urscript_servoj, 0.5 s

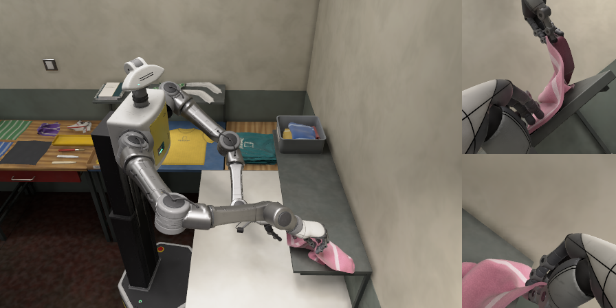R joints 71 69 -79 85 66 -31 36, 819 -399 451, 21 5 -98, 96 19 22, 0, tips 18 46 133, 28 57 136, 6 59 136, -11 51 132. L joints 72 -6 -101 54 -7 -67 117, 723 -260 311, 64 -9 -76, -75 11 -65, 62, tips 12 -12 134, 25 -90 135, 6 -90 136, -11 -90 131. Torso joints 942. Base. Camera 649 -1256 1485, -13 79 -61, 99 16 0
servoj([1.2477, 1.2087, -1.3737, 1.4833, 1.1548, -0.5495, 0.6356]) # right
rq_move(255) # right
set_thumb([0.018, 0.046, 0.133]) # right
set_index([0.028, 0.057, 0.136]) # right
set_middle([0.006, 0.059, 0.136]) # right
set_ring([-0.011, 0.051, 0.132]) # right
servoj([1.2572, -0.1085, -1.7561, 0.9354, -0.1163, -1.1681, 2.0367]) # left
rq_move(103) # left
set_thumb([0.012, -0.012, 0.134]) # left
set_index([0.025, -0.090, 0.135]) # left
set_middle([0.006, -0.090, 0.136]) # left
set_ring([-0.011, -0.090, 0.131]) # left
set_torso([0.942])
set_base([0.000, 0.000, 0.0000])

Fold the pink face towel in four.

servoj([1.2236, 1.2054, -1.3552, 1.5338, 1.0460, -0.5798, 0.7535]) # right
set_thumb([0.021, 0.074, 0.119]) # right
set_index([0.021, 0.040, 0.127]) # right
set_middle([0.006, 0.048, 0.131]) # right
servoj([1.2316, -0.0918, -1.7596, 0.9868, -0.1558, -1.2613, 2.0496]) # left
rq_move(109) # left
set_thumb([0.013, -0.012, 0.134]) # left
set_index([0.025, -0.088, 0.135]) # left
set_middle([0.007, -0.087, 0.135]) # left
set_base([0.000, 0.000, -0.0003])
